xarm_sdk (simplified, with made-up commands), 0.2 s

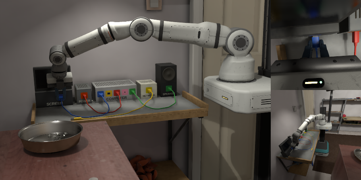R 782 -315 51, -1 -40 -92, -100 1 0, 18. Base. Camera 834 1328 442, -23 -95 -22, -97 25 -3
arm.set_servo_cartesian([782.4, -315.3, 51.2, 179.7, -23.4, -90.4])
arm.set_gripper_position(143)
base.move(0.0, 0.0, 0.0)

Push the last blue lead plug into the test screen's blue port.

arm.set_servo_cartesian([782.8, -332.9, 50.6, 180.1, -24.8, -90.5])
arm.set_gripper_position(4)
